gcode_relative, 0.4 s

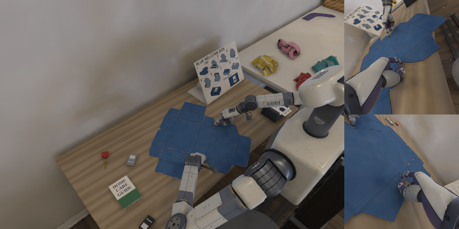R 517 -226 2, 7 7 -100, 71 70 9, 0, tips 32 78 94, 27 110 121, 5 40 64, -10 37 59, -22 37 54. L 402 125 7, 1 -1 -100, -46 89 -2, 0, tips 32 -78 95, 29 -109 122, 5 -40 64, -10 -38 59, -22 -37 54. Base. Camera -38 720 1169, 52 -47 -72, -66 -75 1

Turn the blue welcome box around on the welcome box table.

T1 G91 G1 X18.5 Y8.6 Z2.4 A0.3 B-0.5 C-2.6 S0.0
T1 M100 (index) 1.3 -1.4 1.2
T2 G91 G1 X-11.0 Y-17.1 Z1.6 A0.5 B0.0 C-1.7 S0.0
T2 M100 (index) 0.4 -1.1 -0.7
